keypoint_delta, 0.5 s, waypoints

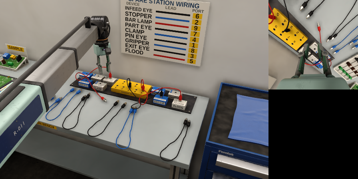R -141 609 1195, 6 99 -10, -90 1 -44, 29. Base. Camera 753, 1 52 86, 100 -1 0

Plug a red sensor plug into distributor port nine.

R438591495590439422609438396
